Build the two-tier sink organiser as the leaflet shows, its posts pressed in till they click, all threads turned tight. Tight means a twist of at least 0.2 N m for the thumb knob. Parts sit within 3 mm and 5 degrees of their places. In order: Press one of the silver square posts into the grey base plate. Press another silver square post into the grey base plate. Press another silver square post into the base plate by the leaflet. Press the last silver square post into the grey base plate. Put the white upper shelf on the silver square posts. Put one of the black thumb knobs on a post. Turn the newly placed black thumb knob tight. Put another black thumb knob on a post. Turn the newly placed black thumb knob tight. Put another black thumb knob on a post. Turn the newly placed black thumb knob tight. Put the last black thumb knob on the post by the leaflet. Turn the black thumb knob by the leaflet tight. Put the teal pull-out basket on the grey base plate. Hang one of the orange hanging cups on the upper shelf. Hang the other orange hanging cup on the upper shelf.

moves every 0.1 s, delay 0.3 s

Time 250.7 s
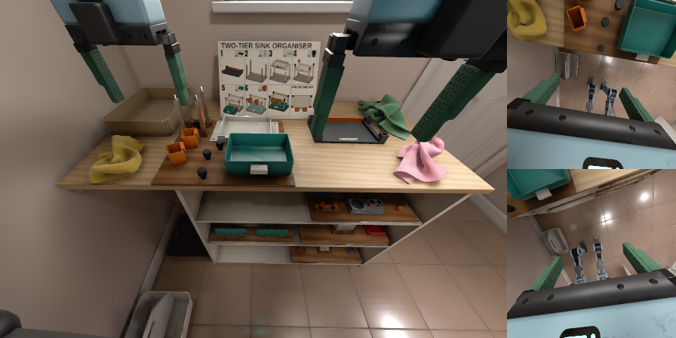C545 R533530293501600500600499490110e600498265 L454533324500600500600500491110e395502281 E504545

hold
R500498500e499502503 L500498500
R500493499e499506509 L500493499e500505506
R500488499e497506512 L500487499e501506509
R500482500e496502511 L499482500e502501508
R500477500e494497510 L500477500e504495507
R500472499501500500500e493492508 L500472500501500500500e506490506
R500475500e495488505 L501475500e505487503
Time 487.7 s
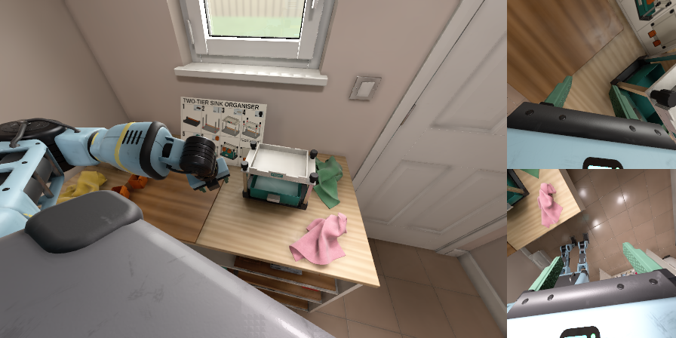C545 R593535255500600500588500452110e626514194 L460614346496593537588486545071e384552316 E527544

L451504504496482496500
L451503504496482496503
L451503504495482496500
L451503504495482496500
L452503504496481496500
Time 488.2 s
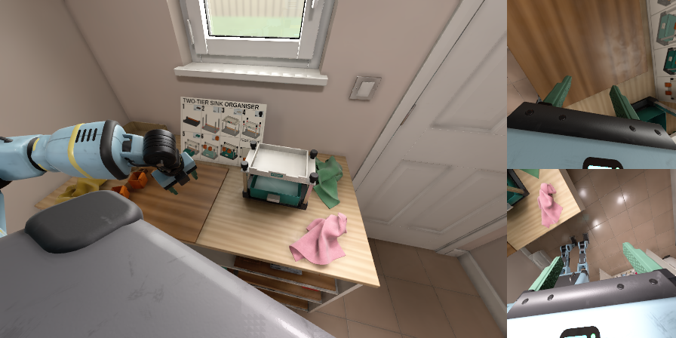C545 R593535255500600500588500452110e626514194 L434616349492596528566484573071e369548298 E527544

L452503504496481496500
L452503504496482496500e491499481
L452503505496482496500
L452503505496482496503
L452504503495482496500
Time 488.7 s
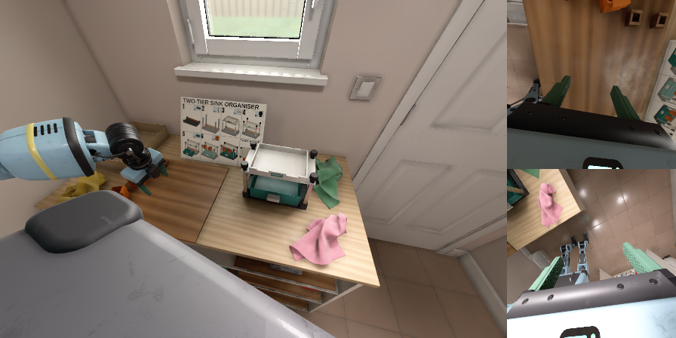C545 R593535255500600500588500452110e626514194 L407617351492598516536488593074e361545285 E527544

L452503504496482496500
L452503504496482496500
L453503504496482496500
L453503504496482496500
L463502503497486497503e501504504
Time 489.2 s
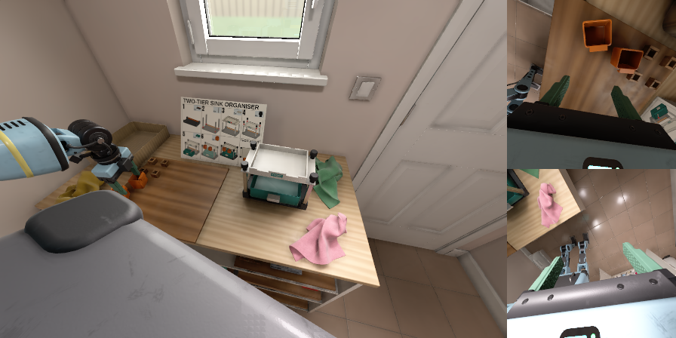C545 R594535255500600500588500452110e626514194 L381619354496600506502494600077e359545280 E527544

L482501502
hold
L501500500500500501500
hold
hold
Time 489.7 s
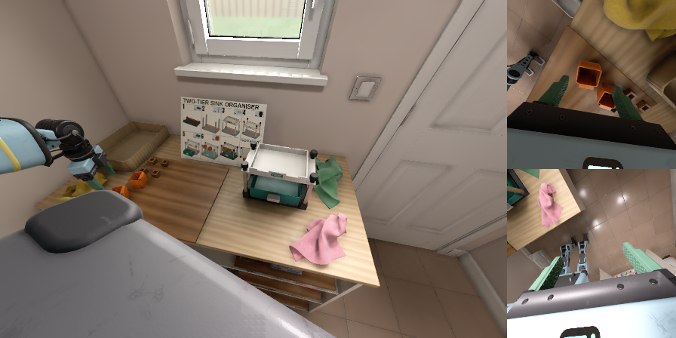C545 R594535255500600500588500452110e626514194 L364621356501600500479500598080e360545281 E527544

hold
L502514497
L503528494500499500500
L502530495
L500524499
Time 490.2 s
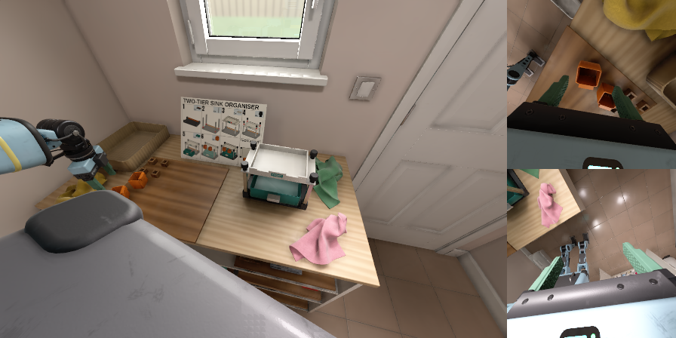C544 R594535255500600500588500452110e626514194 L364623355500600500479500598080e360545281 E527544

L500522500
L500520500
L499512500
L500504500
hold
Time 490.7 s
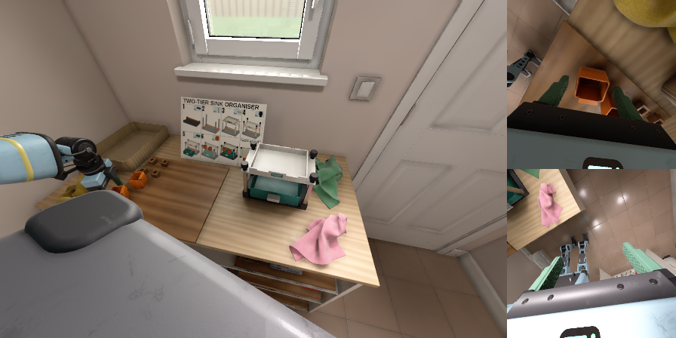C545 R594535255500600500588500452110e626514194 L365636354500600500478500597080e361547285 E527544

hold
L500500500500500500460
L500500500500500500460
L500500500500500500460
L500500500500500500460
L500500500500500500490
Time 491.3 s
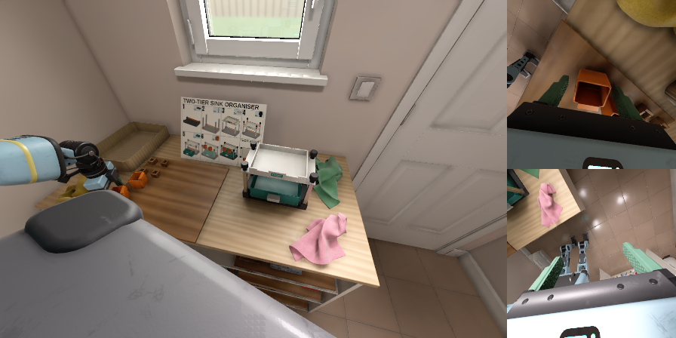C545 R594535255500600500588500452110e626514194 L365637354500600500478500597071e362547286 E527544

L500500500500500500490
L500496500500500500490
L502477500
L506458500500499500500e494496485
L519456498500496500500e494499484
L534466496499493500500e497500491
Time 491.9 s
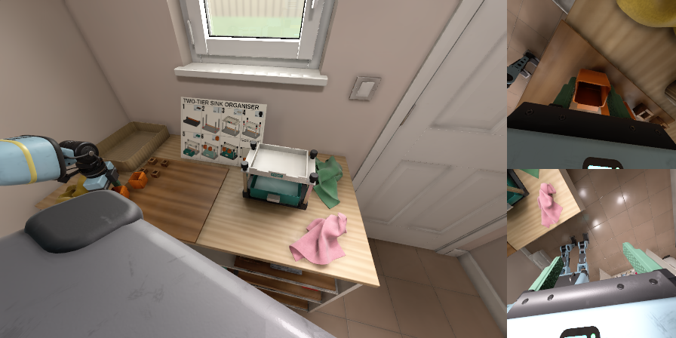C545 R594535255500600500588500452110e626514194 L365636354500600500478500597053e361546284 E527544

L545477496499492500500
L550487496499491500500
L554489496500490500500
L554489495500490499500
L553489496500490499500
